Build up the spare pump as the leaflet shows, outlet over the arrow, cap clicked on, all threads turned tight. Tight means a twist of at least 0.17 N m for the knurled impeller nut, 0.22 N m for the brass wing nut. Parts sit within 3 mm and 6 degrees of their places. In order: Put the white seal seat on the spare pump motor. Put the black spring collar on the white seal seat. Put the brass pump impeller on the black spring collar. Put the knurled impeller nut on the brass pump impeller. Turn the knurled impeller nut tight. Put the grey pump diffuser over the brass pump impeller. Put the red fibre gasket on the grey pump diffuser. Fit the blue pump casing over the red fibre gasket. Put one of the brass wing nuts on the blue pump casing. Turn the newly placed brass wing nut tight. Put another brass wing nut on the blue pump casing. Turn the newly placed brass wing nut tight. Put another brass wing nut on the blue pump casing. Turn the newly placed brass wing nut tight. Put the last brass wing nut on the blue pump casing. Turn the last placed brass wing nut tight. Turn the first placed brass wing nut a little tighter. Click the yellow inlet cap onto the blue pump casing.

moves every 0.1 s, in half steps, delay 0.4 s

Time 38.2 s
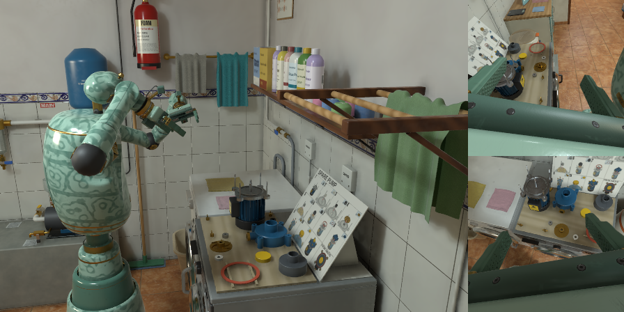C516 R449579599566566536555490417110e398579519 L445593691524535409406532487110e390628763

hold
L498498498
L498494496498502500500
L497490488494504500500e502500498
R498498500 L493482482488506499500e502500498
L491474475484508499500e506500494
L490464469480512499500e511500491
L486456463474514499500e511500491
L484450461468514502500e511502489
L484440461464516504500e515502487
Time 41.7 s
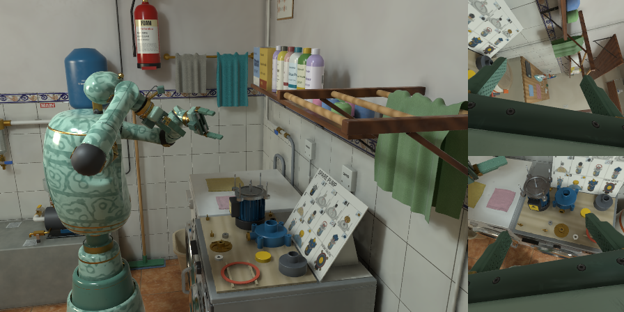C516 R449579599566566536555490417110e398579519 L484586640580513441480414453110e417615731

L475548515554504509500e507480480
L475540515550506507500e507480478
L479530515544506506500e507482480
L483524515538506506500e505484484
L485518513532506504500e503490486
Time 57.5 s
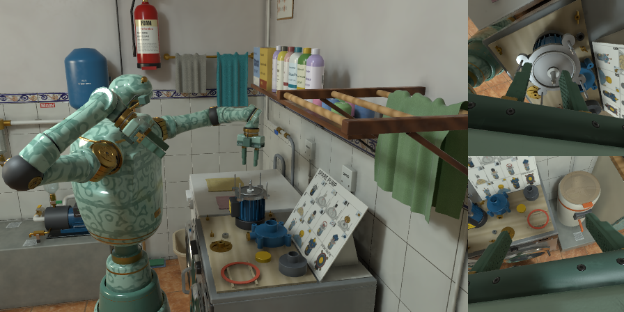C516 R450579535575566499508490401110e366579491 L517632667496600493593501462042e476588727

L512514529494418498500
L514518529496420498500
L516520529496420498503
L517522527498418498500
L517524525500418498500
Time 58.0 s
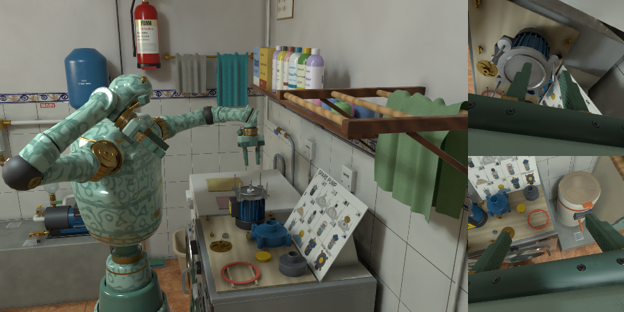C516 R450579536575566499508490401110e366579491 L520635675507599484592500539042e469589736

L517526523502418500500
L517528521502418502500
L517532519500418504500
L515538515500420506500
L515540511497420510500
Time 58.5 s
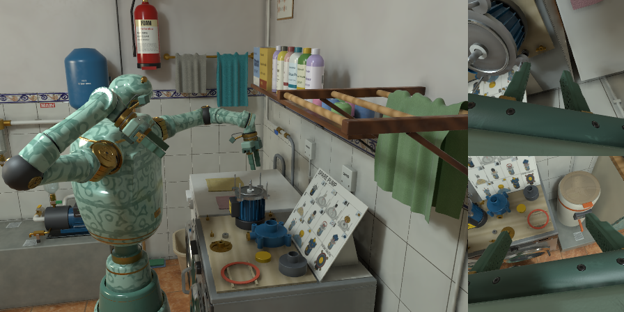C516 R450579536575566499508490401110e366579491 L524641682518598494538499592045e465590740

L518544503495420512503
L518548497493420514500
L519552489487420515500
L521554479481422517500
L526558467473426519500
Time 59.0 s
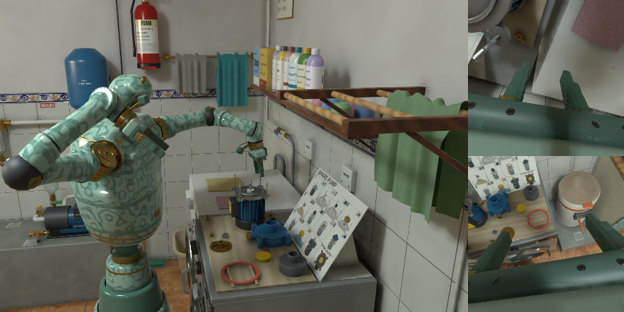C516 R450579536575566499508490401110e366579491 L529651687512599507462498593045e470590735

L529562456463432518500
L529562446453440515500
L530556436441450515500
L528544437439464511500
L523530449446480505500
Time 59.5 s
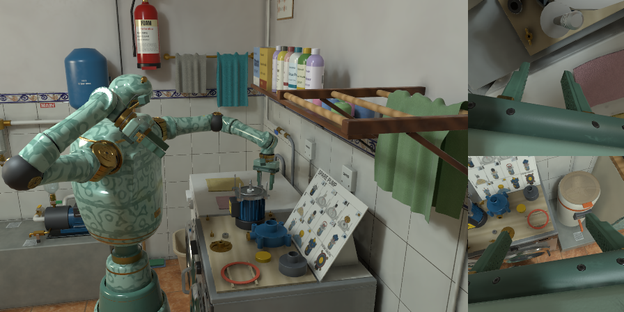C516 R450579536575566499508490401110e366579491 L535667681494599492410498543048e478595725

L514514469462490500500
L505504486482496499500
hold
hold
hold
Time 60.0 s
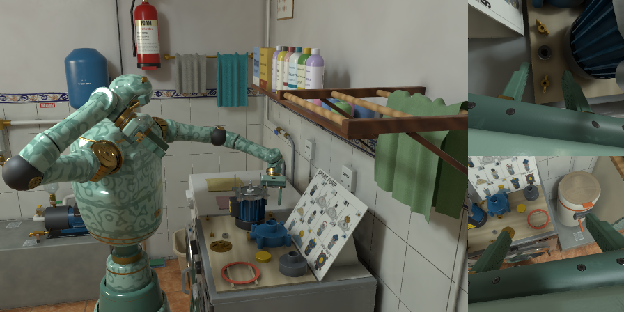C516 R450579536575566499508490401110e366579491 L542680666493583444401498510048e480611719

L499512490498502500500
L497524480e501524484
L497530474e499528482
L497532474500500498500
L497532474
L497532474
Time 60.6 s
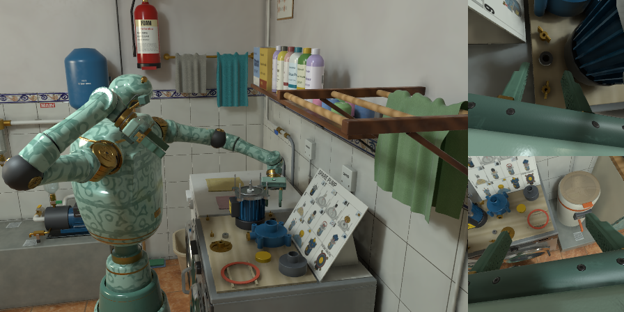C516 R450579536575566499508490401110e366579491 L542681664493580440400499509048e480614717

L497526478
L497518486
L500508494
hold
hold
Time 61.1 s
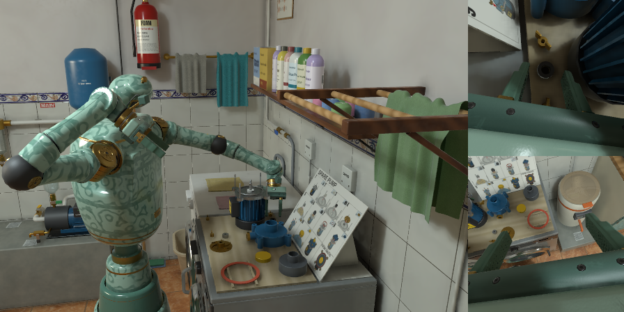C516 R450579536575566499508490401110e366579491 L541690657493579440400499510048e480621712

L498498500500500500460
L498498500500500500460
L500500500500500500464
hold
hold
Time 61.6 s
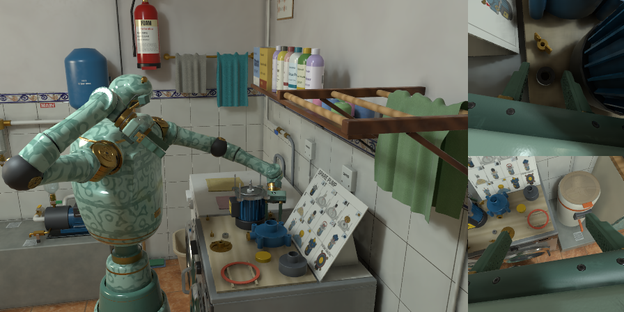C516 R450579536575566499508490401110e366579491 L541693655494580440400499510048e481622710

hold
L501480516
L500460532500502500500
L495450546506516498500
L485452553512536497500
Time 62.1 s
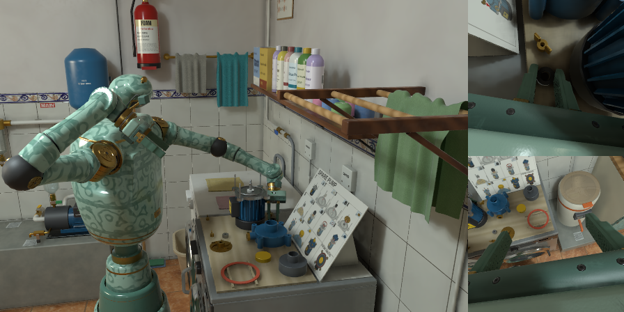C516 R450579536575566499508490401110e366579491 L541693655494580440400499510024e481622710

L477456557514558497500
L469464558514576497500
L467470556512584497500
L465470556508586496500
L467470554506586494500
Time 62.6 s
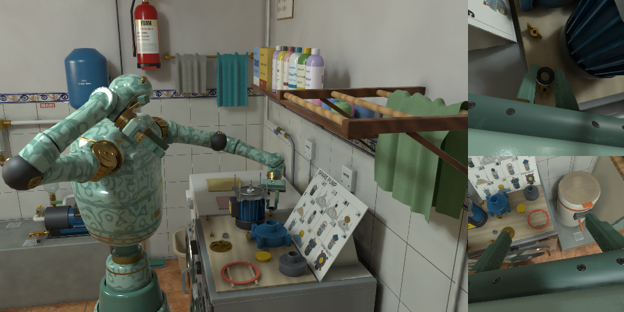C516 R450579536575566499508490401110e366579491 L539682666485583446404500528024e481617715

L469470552504586494500
L469468550504588496500
L471468548504586496500
L471466544502586496500
L472466542500586498500
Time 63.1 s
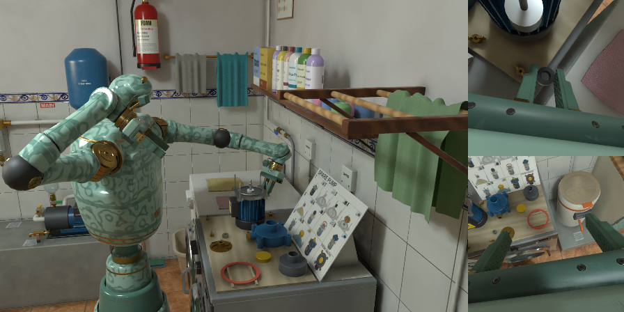C516 R450579536575566499508490401110e366579491 L531673681458588477452500587024e484611709

L476466539500586498500
L476466533500586498500e486476537
L476466527500586498500e484468539
L479464523500586500500e480466539
L479464517500586500500e478470539
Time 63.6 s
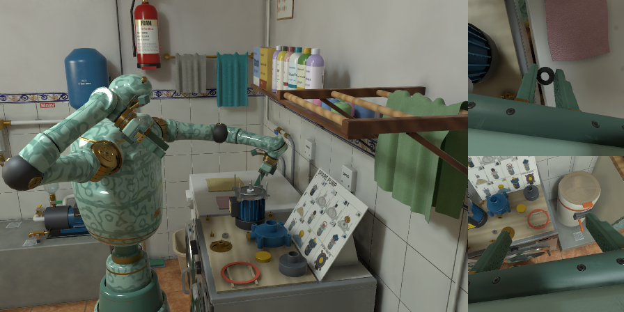C516 R450579536575566499508490401110e366579491 L524664693458589514530499595024e482607715

L479464509500586502500e476478537
L480462499500584502500
L480462491500584500500
L481462481502584500500e478492527
L482462471502582500500e485492517
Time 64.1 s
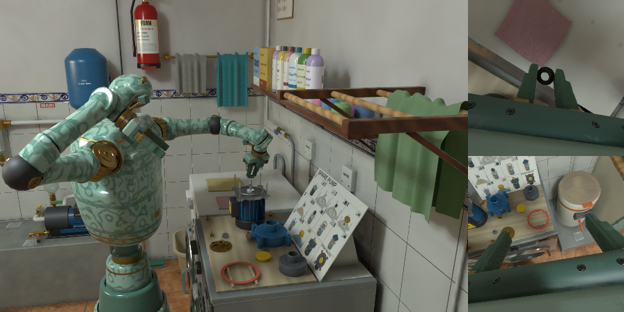C516 R450579536575566499508490401110e366579491 L518655699482590539590499544024e477599727

L485462455502584500500
L487464441504584500500
L488466423506582498500
L491470409504578494500
L498474398504572492500
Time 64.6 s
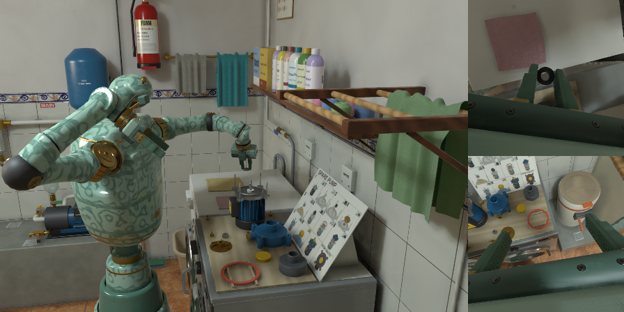C516 R450579536575566499508490401110e366579491 L513644694515590541594500465024e471597735

L504482390505564490500
L512494393505554486500
L520504401505544484500
L526514429503528482500e519538453
L526518461503514484500e507536474
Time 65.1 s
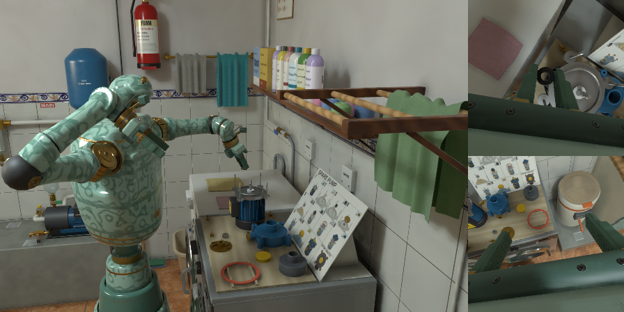C516 R449579536575566499507490401110e365579491 L512636670543587524546501411024e475599729

L517512487501506490500
L506506498
hold
hold
hold
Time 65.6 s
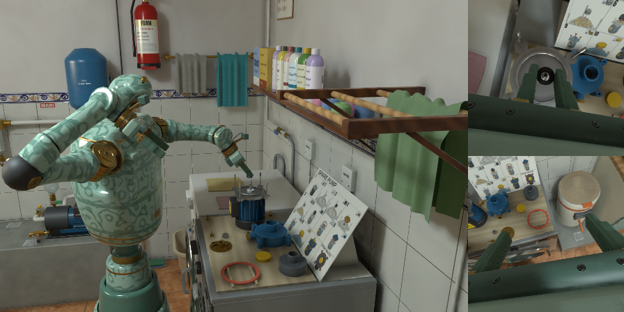C516 R450579535575566499508490401110e366579491 L517638650560579512517502402024e482608715

hold
hold
L500500502
hold
L500500500
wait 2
L500500500
L502502498502500498500
L502504498
L500508500
L498510500
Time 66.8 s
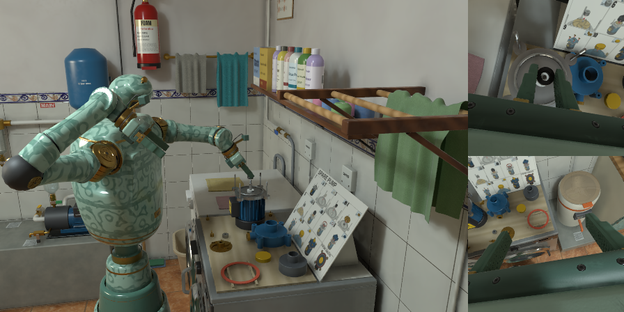C516 R450579536575566499508490401110e366579491 L518639650560579512518501402024e482610715

L498510502
L500510500
L500510500
L500510500
L500510502
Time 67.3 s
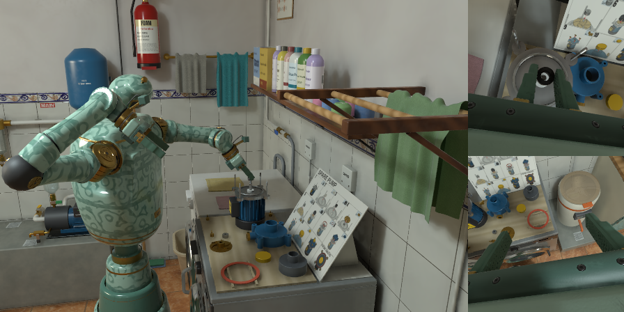C516 R450579535575566499508490401110e366579491 L518641650561578513518502402024e482611714

L500510502
L500508500
L498510500
L498512500
L502512500
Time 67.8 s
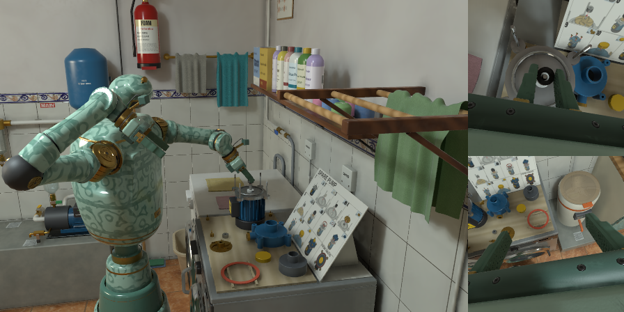C516 R450579535575566499508490401110e366579491 L518644650561578513518502402024e481614715

L500510500
L500508500
L500510500
L500510500
L500510500
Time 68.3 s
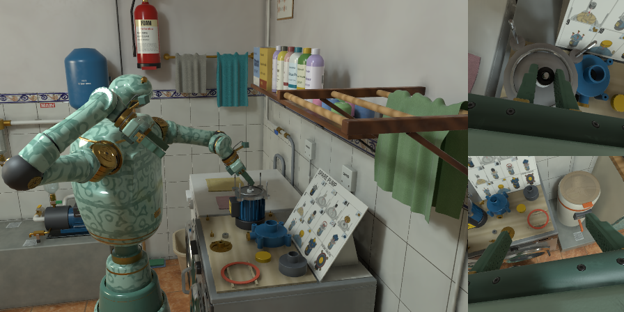C516 R450579536575566499508490401110e366579491 L518647650561578513518502402024e481616715

L500510500
L500510500
L500510500
L500510500
L500508500
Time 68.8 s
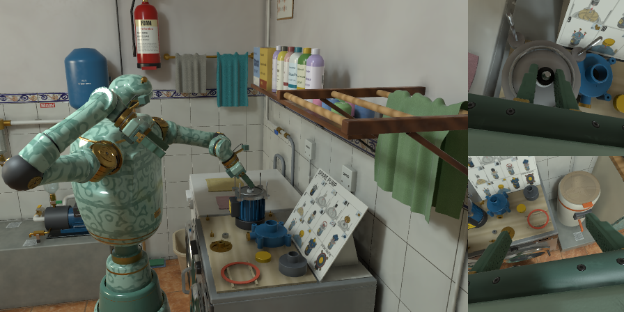C516 R450579536575566499508490401110e366579491 L518650650561578513518502402024e480618715

hold
hold
L500500500
hold
hold
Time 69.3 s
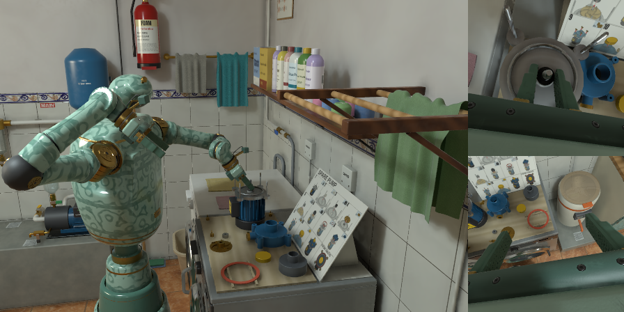C516 R449579536575566499508490401110e366579491 L518652650561578513518502402024e480619715

hold
L500500500500500500513
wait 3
L500488500
L500466500
L496442496500502498500
L489418485500508498500
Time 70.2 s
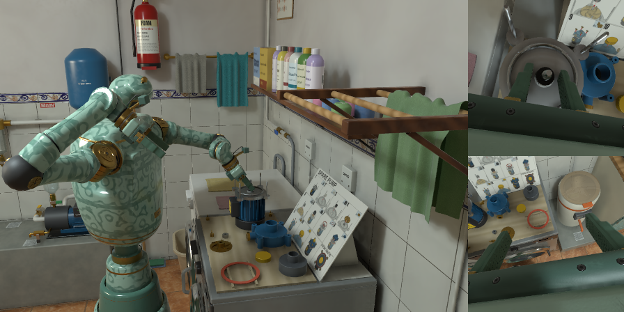C516 R450579535575566499508490401110e366579491 L518652650561578513518502402037e480619715

L474414466500518500500
L453436441500532500500
L440466421500544500504e516494457
L437498408500550502500e513530449
L437528408500552504503e505560446
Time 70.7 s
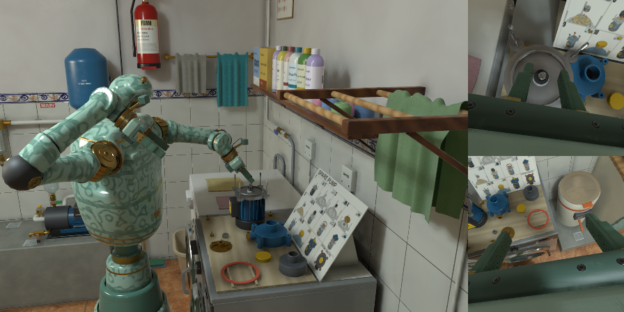C516 R450579536575566499508490401110e366579491 L517640649562578511515502401037e482611714

L441552415500552504500e491586449
L448568421500548502503
L454580427500546502500
L460586436502542502500
L467592444502538502500
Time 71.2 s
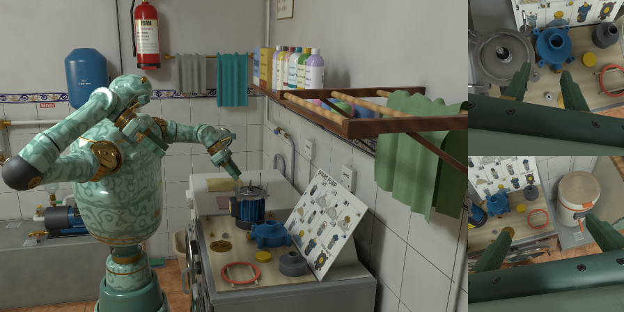C516 R450579535575566499508490401110e366579491 L502634628560579486475502403044e486612703

L471598450500534502500
L474600458500530502500
L480592469500526502503
L487572481502518502500
L492550492502510500500
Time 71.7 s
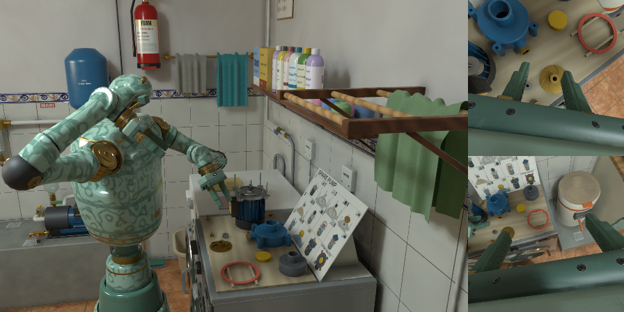C516 R450579535575566499508490401110e366579491 L490656608547581465438502422047e478636694

L496524498500504500500
hold
L500500502
hold
hold
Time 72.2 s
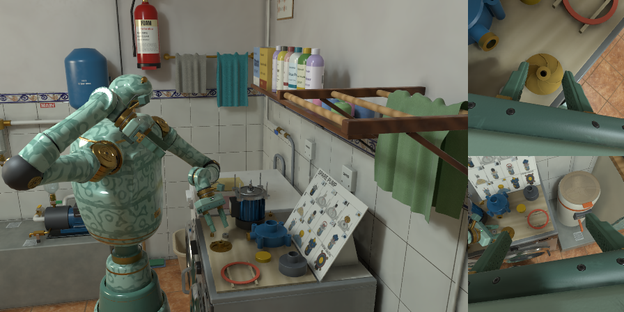C516 R450579535575566499508490401110e366579491 L485677601538583458423502436050e471646695

hold
L502518498
L504534494500500502500
L504542492
L504544494e484518501
L502536496
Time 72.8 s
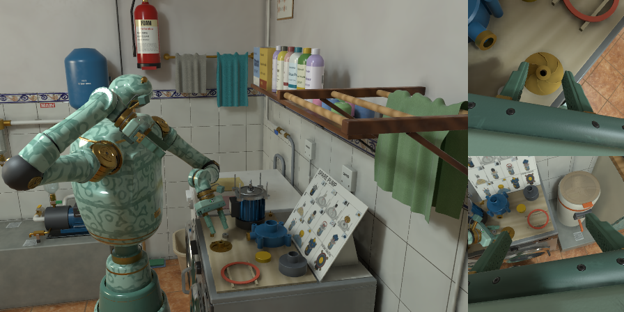C516 R450579535575566499508490401110e366579491 L485678601537582457423502436050e471646695

L502526496
L502512498
L500504500
hold
hold
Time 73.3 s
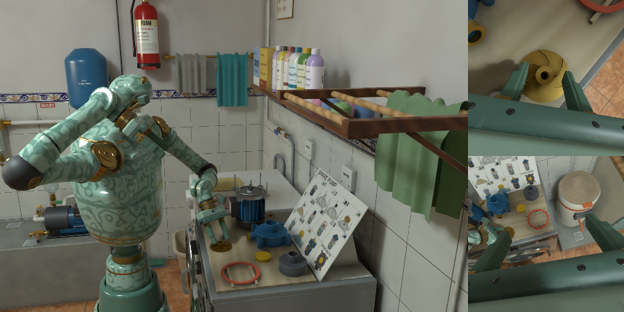C516 R450579535575566499508490401110e366579491 L486689599536583458423501436050e468650695

L498498500500502500460
L500500500500502500460
L500500502500500500460
L500500502500500500490
L500500500500500500490
L500500500500500500490
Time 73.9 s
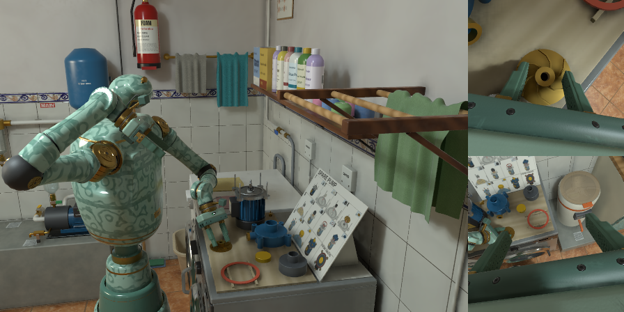C516 R450579535575566499508490401110e366579491 L487690599536583457423501436045e467650695

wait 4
L502478502
L506452504
L514424507500498500500
L522408509
L531402514500498500500e534456498
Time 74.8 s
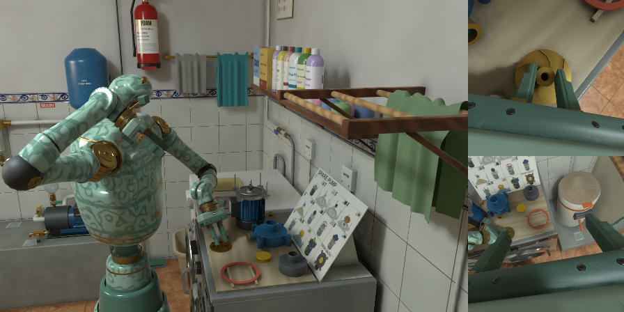C516 R450579535575566499508490401110e366579491 L487690599536583457423501437027e468650695

L537402518500496500500
L539402522500496500500
L543402526500496500500
L544404529500496500500
L546408533500494500500
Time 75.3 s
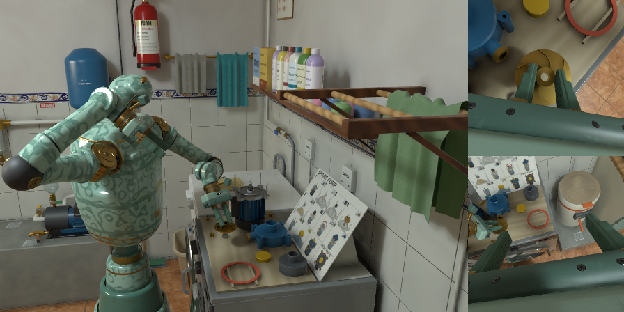C516 R450579535575566499508490401110e366579491 L493669602536583458424501435027e475642695

L546412541500494500500e517444521
L547416549500494498500
L547428563500494498500
L544442575500492498500
L533466588498492500500
